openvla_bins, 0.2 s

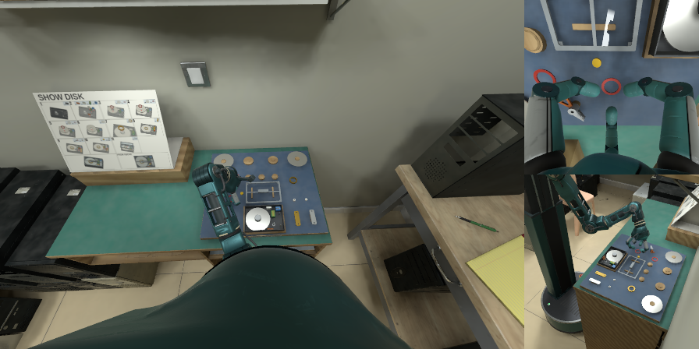R -128 88 770, 0 58 81, -45 72 -52, 38, tips 0 -27 136, 24 14 136, -24 14 136. Base. Head 7 54. Camera 1576, 0 -59 -81

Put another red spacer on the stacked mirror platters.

128 128 129 128 128 128 65 128 128 128 128 128 128 128 128 128 128 128 128 128 128
